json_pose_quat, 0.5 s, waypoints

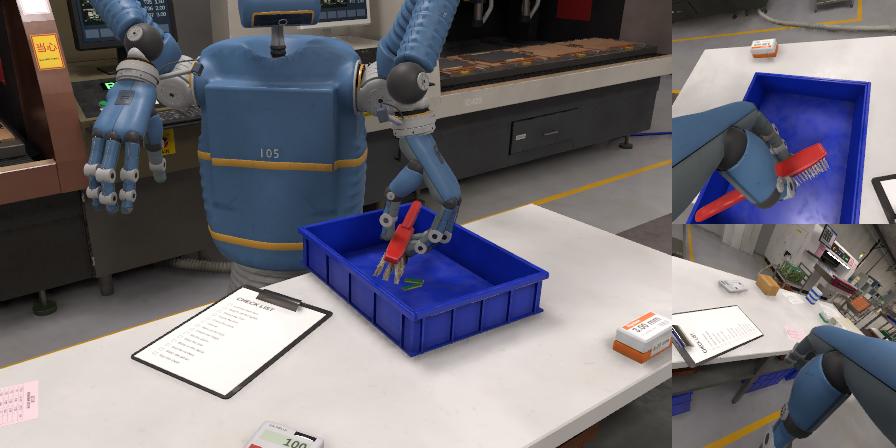R 571 -158 198, 0 0 -100, 100 0 0, 154, tips 26 -17 196, 37 167 198, 7 168 200, -22 168 194. L 543 394 109, 5 -43 -90, -12 -90 43, 32, tips 26 -46 197, 36 -103 199, 7 -103 199, -21 -102 194. Camera 1810 494 676, -91 -17 -39, -18 98 -1
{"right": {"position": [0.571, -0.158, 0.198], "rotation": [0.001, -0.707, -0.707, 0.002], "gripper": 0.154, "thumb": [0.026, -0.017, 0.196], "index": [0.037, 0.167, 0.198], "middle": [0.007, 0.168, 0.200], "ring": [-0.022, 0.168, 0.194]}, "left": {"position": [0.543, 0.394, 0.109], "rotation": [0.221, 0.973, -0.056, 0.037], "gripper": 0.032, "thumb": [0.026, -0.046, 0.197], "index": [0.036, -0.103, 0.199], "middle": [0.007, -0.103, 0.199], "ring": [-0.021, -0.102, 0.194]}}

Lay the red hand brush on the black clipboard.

{"right": {"position": [0.571, -0.157, 0.198], "rotation": [0.000, -0.707, -0.707, 0.001]}, "left": {"position": [0.611, 0.331, 0.185], "rotation": [0.201, 0.978, -0.050, 0.036], "gripper": 0.017, "thumb": [0.024, -0.069, 0.190], "index": [0.036, -0.089, 0.195], "middle": [0.007, -0.095, 0.195], "ring": [-0.021, -0.096, 0.192]}}
